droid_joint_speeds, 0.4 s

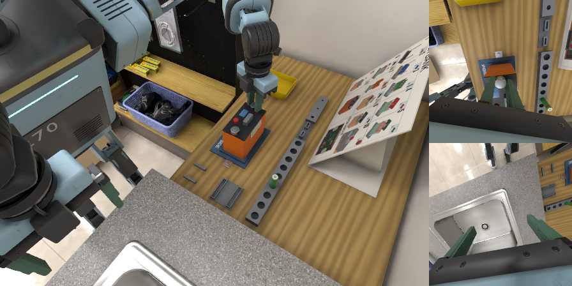R joints 136 26 -85 93 -68 104 -109, 461 -101 328, 0 0 -100, 0 100 0, 110. L joints -11 108 25 117 100 -75 -69, 402 418 126, 0 0 -100, 97 -23 0, 23. Torso joints 441. Base. Camera 701 -58 692, -42 42 -80, 76 65 -6

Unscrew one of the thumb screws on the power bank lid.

[0.00, 0.00, 0.00, 0.00, 0.00, 0.00, 0.00, 0.00, 0.09, 0.07, -0.14, 0.00, 0.05, 0.08, 2.22, 0.89, 0.000, 0.000, 0.000, 0.000]
